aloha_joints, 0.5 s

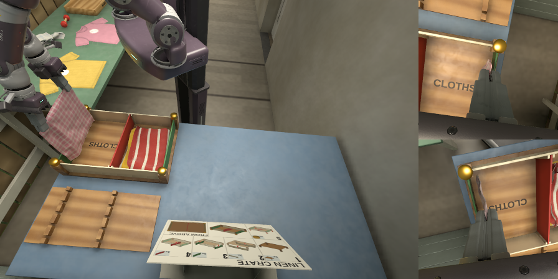R joints -21 40 11 99 10 35 -39, 426 -27 1074, -11 7 -99, -77 63 13, 2. L joints -14 42 23 78 -28 33 -92, 547 125 1067, 19 22 -96, 77 -64 0, 2. Torso joints 896. Base. Camera 343 782 1644, -37 -42 -83, -81 59 6
[-0.250, 0.728, 0.399, 1.354, -0.490, 0.584, -1.613, 0.02, -0.361, 0.702, 0.188, 1.724, 0.183, 0.610, -0.675, 0.02, 0.896, 0.000, 0.000, 0.000]

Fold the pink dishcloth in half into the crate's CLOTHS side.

[-0.247, 0.739, 0.410, 1.352, -0.506, 0.566, -1.598, 0.00, -0.366, 0.721, 0.193, 1.713, 0.185, 0.597, -0.673, 0.00, 0.896, 0.000, 0.000, 0.000]
